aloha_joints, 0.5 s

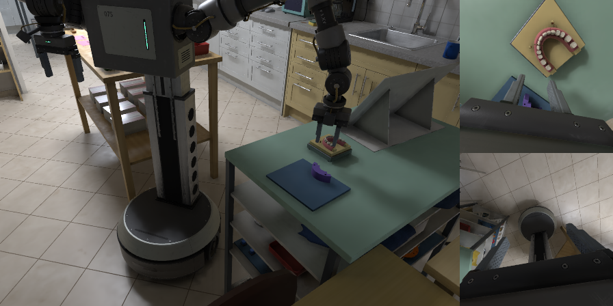R joints 116 13 -85 124 -84 27 -156, 381 -71 279, 0 0 -100, 0 -100 0, 110. L joints 1 121 -76 101 -13 20 -94, 134 730 79, 0 0 -100, 11 99 0, 44. Torso joints 762. Camera 1131 733 633, -79 -27 -54, -34 94 2
[0.020, 2.104, -1.334, 1.769, -0.235, 0.340, -1.635, 0.40, 2.028, 0.220, -1.486, 2.165, -1.460, 0.470, -2.722, 1.00, 0.762]

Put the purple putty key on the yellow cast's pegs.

[-0.032, 1.979, -0.885, 1.654, -0.629, 0.342, -0.824, 0.40, 2.028, 0.221, -1.486, 2.165, -1.460, 0.470, -2.721, 1.00, 0.762]
